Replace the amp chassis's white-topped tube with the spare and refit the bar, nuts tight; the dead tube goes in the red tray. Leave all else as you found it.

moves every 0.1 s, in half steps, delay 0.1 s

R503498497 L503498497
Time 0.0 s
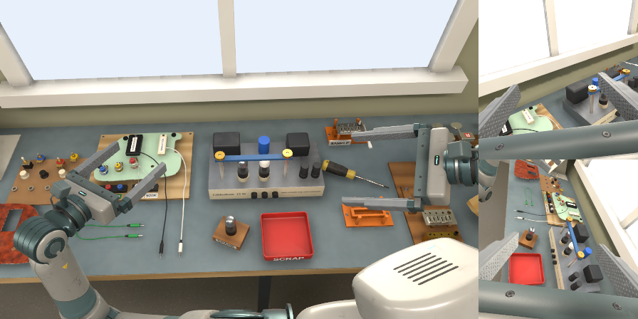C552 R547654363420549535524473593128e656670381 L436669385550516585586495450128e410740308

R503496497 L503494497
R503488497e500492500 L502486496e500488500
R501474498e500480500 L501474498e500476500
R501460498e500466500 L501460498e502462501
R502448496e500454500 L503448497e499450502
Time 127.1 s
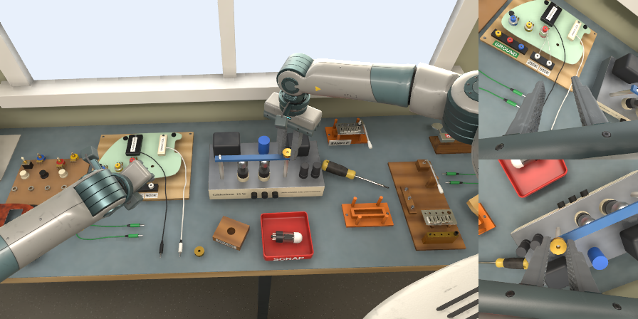C552 R524700409500600500429500570026e595615365 L432694382499579561576461552044e374638279

R502498496500644500500
R501498498500646500500
R501498498500646500500e486482496
R501498498500646500500
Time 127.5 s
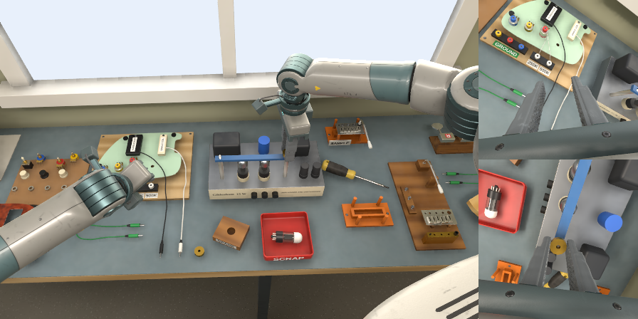C552 R524700409500600500503500600026e594612365 L432693382499579561576461552044e374638279

R501498498500646500500
R501498498500646500500
R501498498500646500500
R501498498500646500500
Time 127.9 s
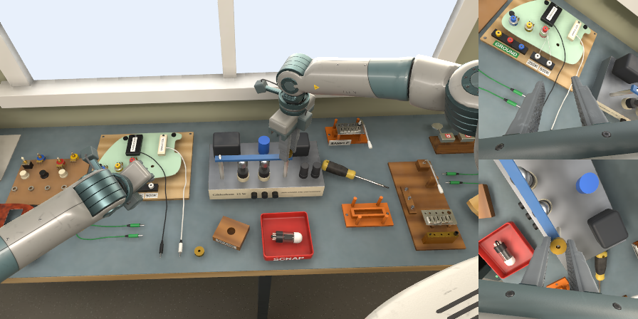C552 R524700409500600500576500565026e592609364 L432694382499579561576460552044e374638279

R501498498502644501500
R501498498502644501500e483476495
R501498498502644501500
R501498498500646500500
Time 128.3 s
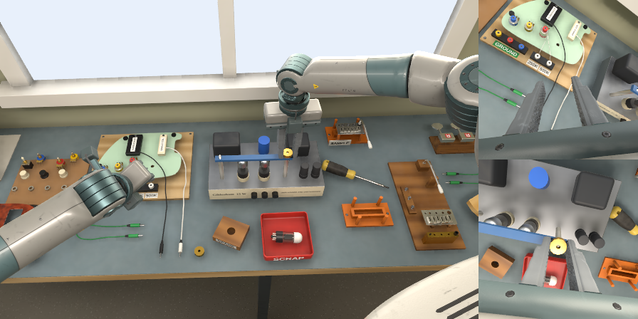C552 R524700409500600500599500488026e591605364 L432694382499579561576461552044e374638279

R501498498500646500500
R501498498500646500500
R501498498500646500500
R501498498500646500500
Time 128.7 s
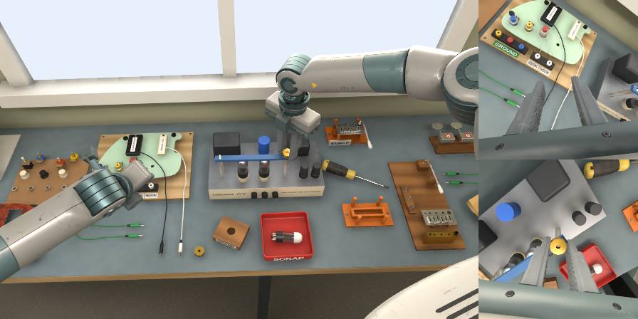C552 R524700409500600500558500419026e588601362 L432694382499579561576461552044e374638279

R503498499500620500500
R503498499500576500500
hold
hold
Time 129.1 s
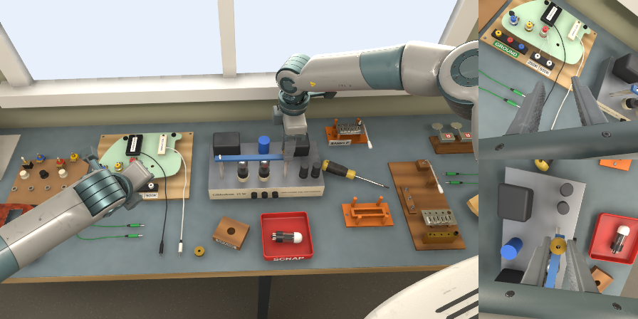C552 R523700409500600500500500400026e586598362 L432694382499579561576460552044e374638279

hold
hold
R502498496500500500510
hold
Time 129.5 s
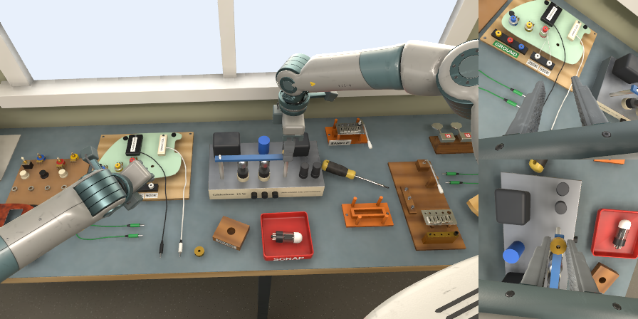C552 R523700409500600500497500400026e586598362 L432694382499579561576460552044e374638279

hold
hold
R503498497500492500500
R503498499500454500500
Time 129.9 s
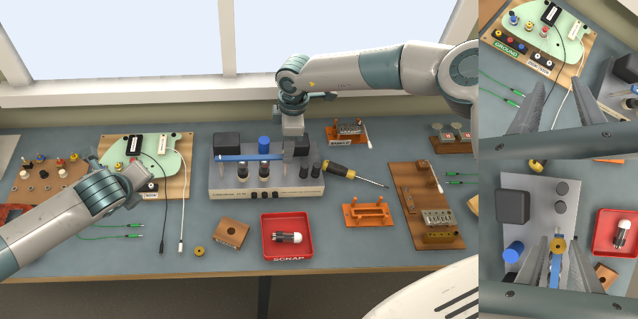C552 R523700409500600500498500400036e586598362 L432694382499579561576460552044e374638279

R503498499500410500500
R503498499500376500500
R503498497500362500500
R502498496502356501500
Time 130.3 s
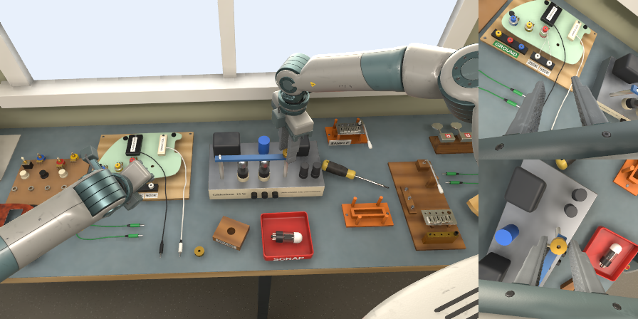C552 R524700409500600500554499416036e588602363 L432694382499579561576460552044e374638279

R502498496502356501500e510526507
R502498496500356500500
R503498499500356500500
R501498498500354500500
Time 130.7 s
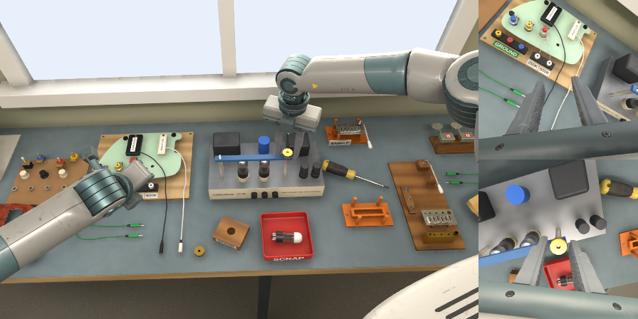C552 R523700409501600500598500482036e591605364 L432694382499579561576460552044e374638279

R503500499499354502500
R503498497500354500500
R503498497500356500500
R502498496500356500500e501522503
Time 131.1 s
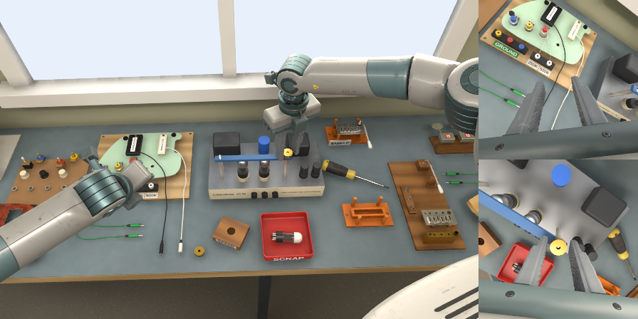C552 R524700409500600500579500561036e593610364 L432694382499579561576461552044e374638279

R501498498500356500500
R501498498500356500500
R502498496500354500500
R503498497499354502500
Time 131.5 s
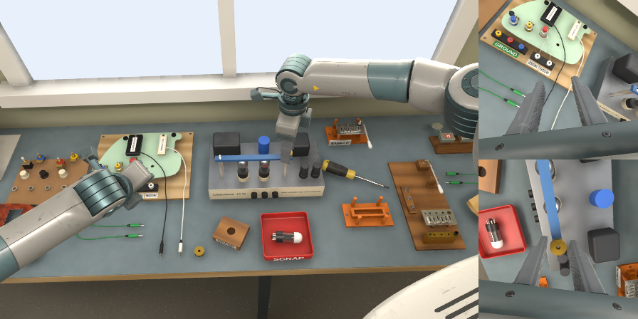C552 R523700409500600500509500600036e594613365 L432694382499579561576460552044e374638279

R503498497500354500500
R503498497500356500500
R501498498500356500500e496514500
R503498499500356500500
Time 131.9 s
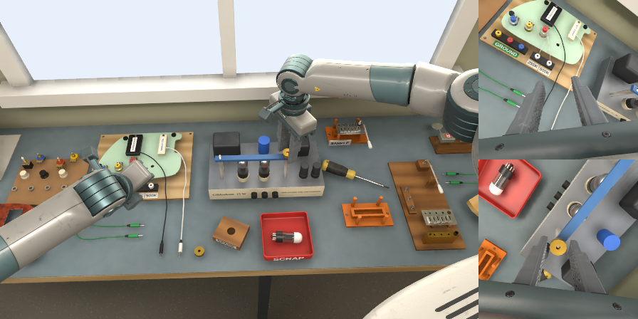C552 R523700409500600500433500574036e595615365 L432694382499579561576460552044e374638279

R503498499500356500500
R503498497500354500500
R502498496500354500500
R502498496500354500500
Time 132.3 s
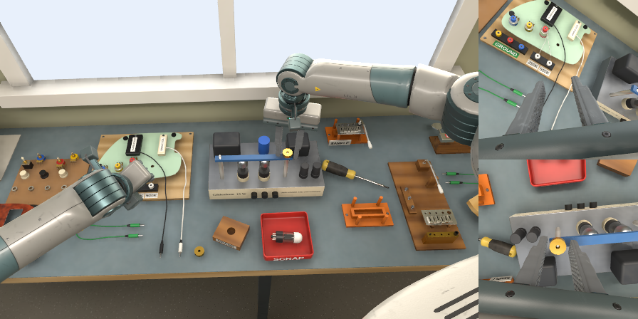C552 R524700409500600500400500500036e596618365 L432694382499579561576460552044e374638279

R502498496500362500500
R501498498500402500500
R503498499500446500500
hold
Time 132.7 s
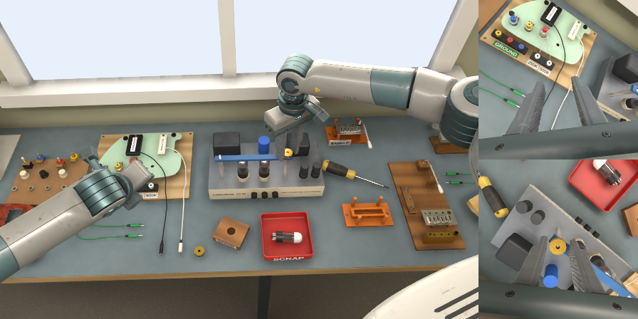C552 R523700409500600500418500442036e596619365 L432694382499579561576460552044e374638279

R502498496500494500464
R502498496
hold
hold
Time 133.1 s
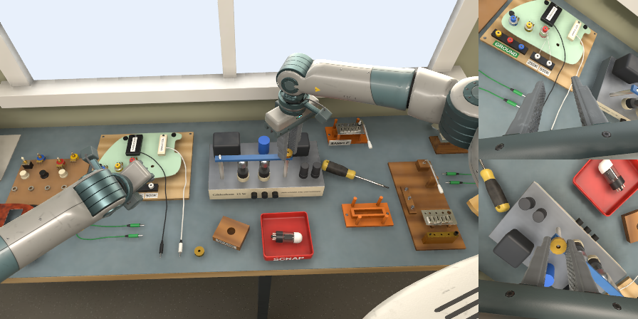C552 R524700409500600500420500440025e596619365 L432694382499579561576460552044e374638279

R502498496500508500500
R502498496500546500500e492492499
R502498496500592500500
R502498496500626500500
R502498496500640500500
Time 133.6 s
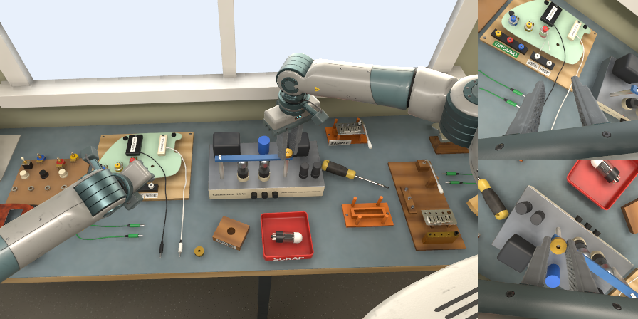C552 R524700409500600500406500467025e596618365 L432694382499579561576461552044e374639279

R502498496500644500500
R502498496500644500500
R502498496500646500500
R502498496500646500500
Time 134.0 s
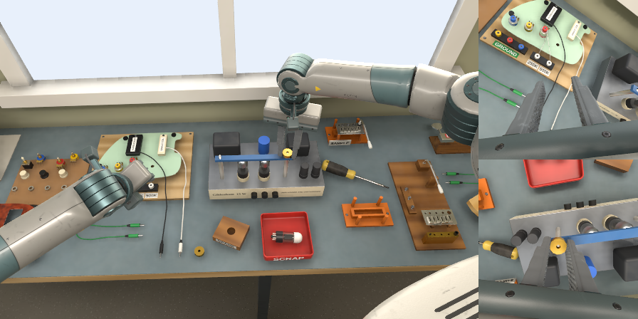C552 R524700409500600500411500546025e595616365 L432694382499579561576461552044e374639279

R500498496500646500500e487486499
R502498496500644500500
R501498498500644500500
R501498498500646500500
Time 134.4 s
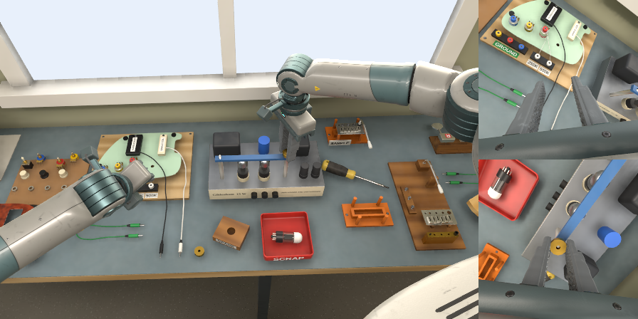C552 R524700409500600500473500596024e594613365 L432693382499579561576460552044e374638279

R501498498500646500500
R502498496500646500500
R502498496500646500500e484482497
R502498496500646500500
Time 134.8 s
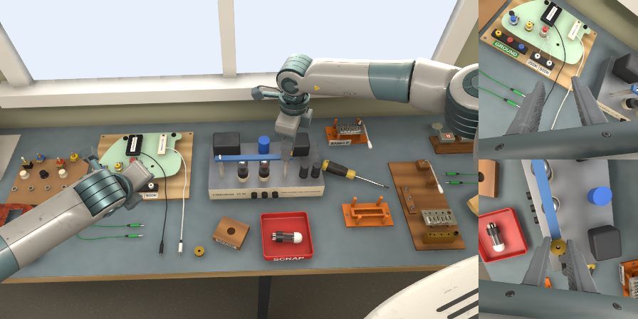C552 R524701409500600500553500585024e594611365 L432694382499579561576461552044e374638279

R502498496500646500500
R502498496500644500500
R502498496500644500500
R502498496500646500500
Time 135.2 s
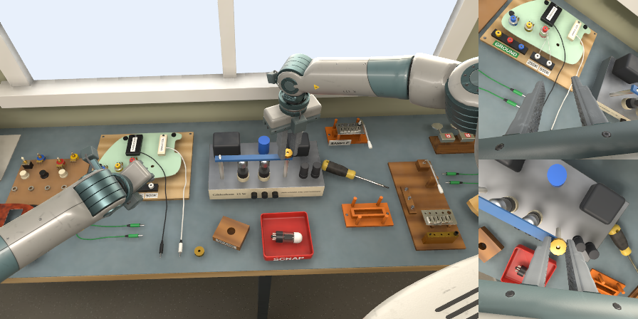C552 R524701409500600500598500518024e592607364 L432694382499579561576461552044e374638279

R502498496500646500500e480482496
R502498496500646500500
R502498496500646500500
R502498496500646500500
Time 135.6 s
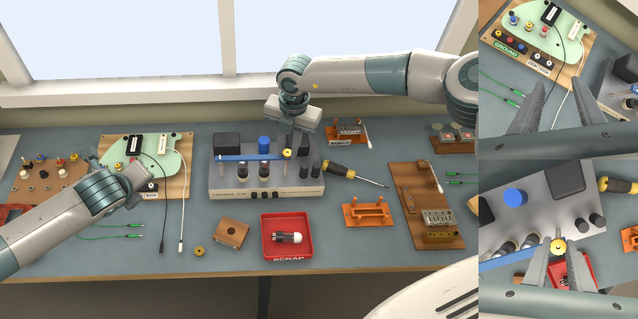C552 R524701409500600500579500439024e590603363 L432693382499579561576460552044e374638279

R502498496500644500500e471474492
R502498496500638500500
R501498498500600500500
hold
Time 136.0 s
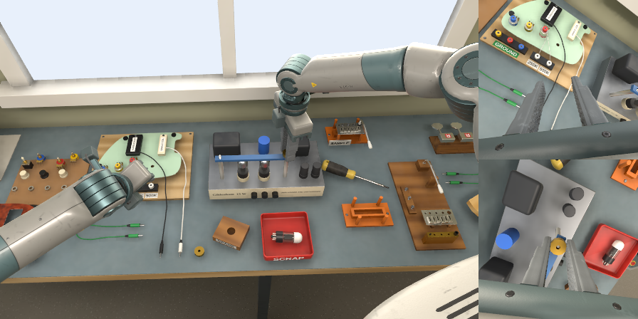C552 R524701409500600500511500401024e586598362 L432694382499579561576461552044e374638279

hold
hold
R501498498
hold
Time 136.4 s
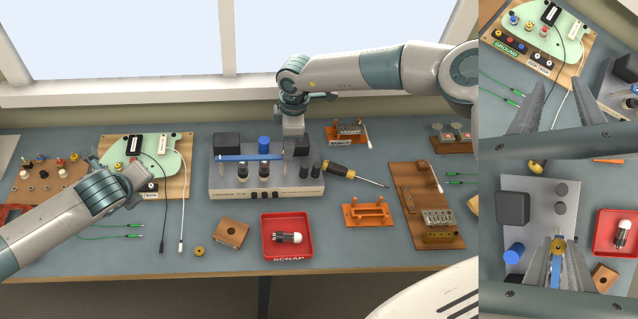C552 R524701409500600500496500400024e586598361 L432694382499579561576461552044e374638279

R501498498500500500512
hold
hold
hold
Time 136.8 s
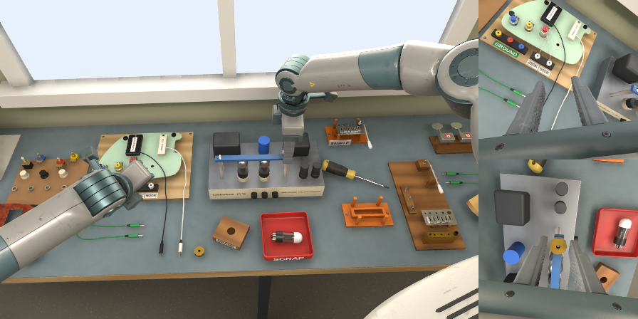C552 R523701409500600500496500400036e585598362 L432694382499579561576460552044e374638279

R503498497500474500500
R503498497500430500500
R503498497500390500500
R503498497500366500500
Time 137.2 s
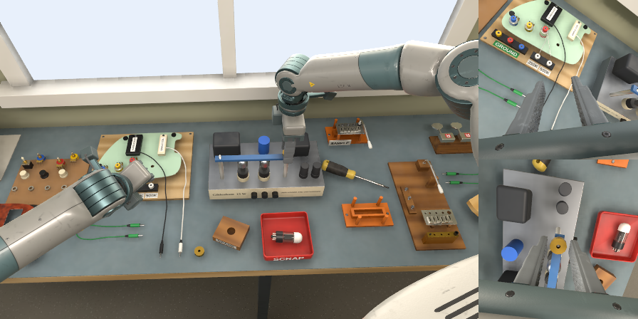C552 R523701409500600500517500401036e587600362 L432693382499579561576460552044e374638279

R503498497500358500500
R501498498500356500500
R501498498500356500500
R501498498499356502500
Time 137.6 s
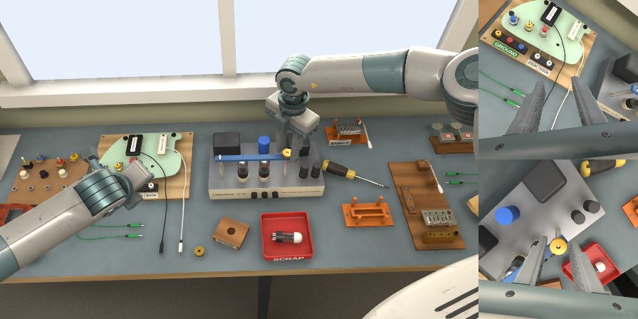C552 R523701409501600500582500443036e590604363 L432694382499579561576460552044e374638279

R503498497499354502500
R503498497499354502500
R503498497500354500500
R502498496502356501500e503520503
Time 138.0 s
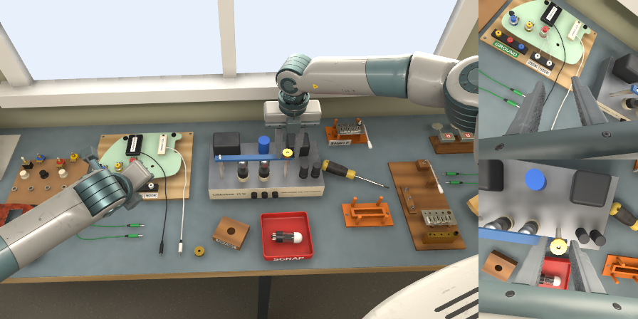C552 R524701409500600500599500513036e592608364 L432694382499579561576460552044e374638279

R501498498502356501500
R501498498500356500500
R501498498500354500500
R503498497500354500500
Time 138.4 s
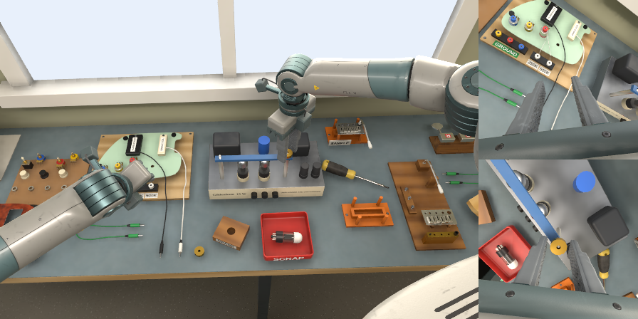C552 R523701409500600500549500587036e593612365 L432694382499579561576460552044e374638279

R503498497500354500500
R503498497500356500500
R503498497500356500500
R501498498500356500500e495518502
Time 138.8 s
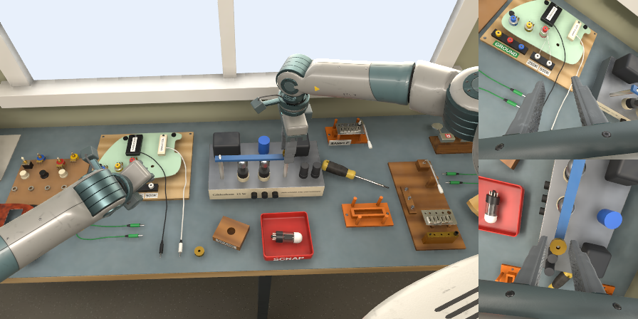C552 R524701409500600500469500595036e595615365 L432694382499579561576460552044e374638279

R501498498500356500500
R503498499500356500500
R502498496500354500500
R503498497500354500500
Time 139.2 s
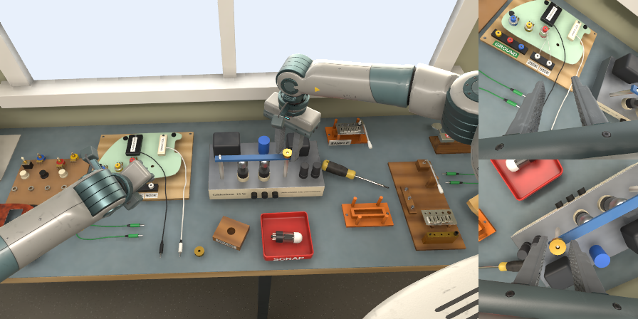C552 R523701409500600500409500542036e596617365 L432694382499579561576460552044e374638279

R503498497500354500500
R503498497500356500500e496510500
R501498498500380500500
R501498498500424500500
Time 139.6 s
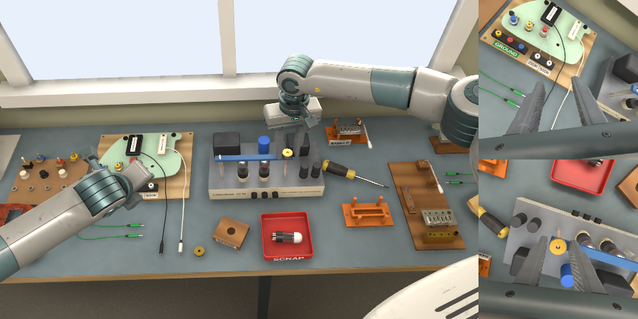C552 R524701409500600500408500462036e596619365 L432694382499579561576460552044e374638279

hold
hold
R502498496500498500464
hold
